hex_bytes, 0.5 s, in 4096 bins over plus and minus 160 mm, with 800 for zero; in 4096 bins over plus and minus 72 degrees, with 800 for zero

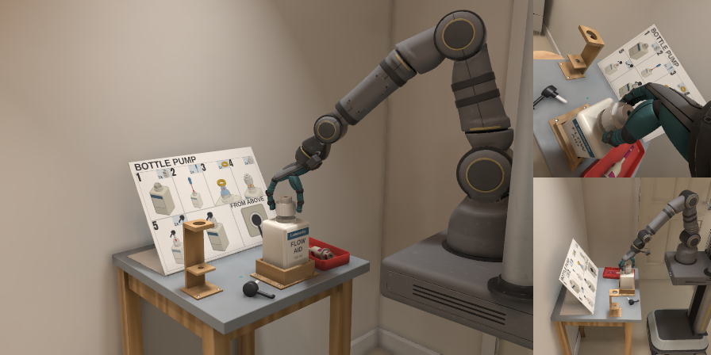R 43 288 1083, 1 100 0, -89 1 46, 55, tips 13 5 104, 18 73 105, 3 73 105. Base. Camera 1263, 0 20 98, 100 0 0

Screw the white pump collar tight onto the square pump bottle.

8097ED8017FE80441B521800800800800800800800800800800800800
